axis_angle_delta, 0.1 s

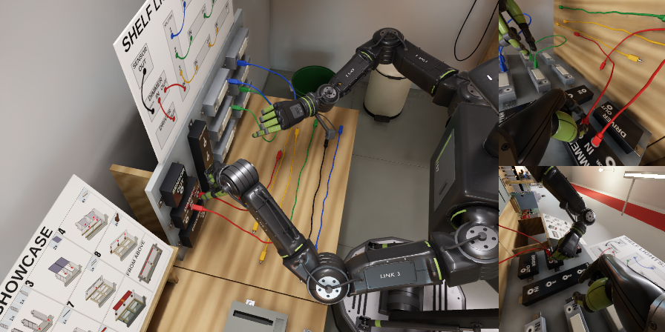R 581 -25 234, 83 35 -44, 5 74 67, 9, tips 14 30 124, 15 64 126, 6 44 74, -10 40 66, -21 39 59. L 668 175 189, 67 25 -70, 2 94 35, 0, tips 11 -37 124, 17 -57 126, 7 -45 62, -10 -43 56, -22 -42 51. Base. Camera 365 675 1066, 20 -56 -80, -96 -28 -5

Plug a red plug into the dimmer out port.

right position: 0.1 0.0 0.0; rotation: 0.35 0.93 0.03 0.1; gripper: 0.9; thumb: 0.0 -0.1 0.0; index: 0.0 0.0 0.0; middle: 0.0 0.0 -0.1; ring: 0.0 0.0 0.0; little: 0.0 0.0 0.0
left position: 0.5 0.0 -0.3; rotation: -0.10 0.22 -0.97 1.1; gripper: 0.0; thumb: 0.6 -3.3 -1.5; index: 0.5 3.2 -1.7; middle: 0.0 0.0 0.0; ring: 0.0 0.0 0.0; little: 0.1 0.1 0.0
base: 0.0 0.0 0.0
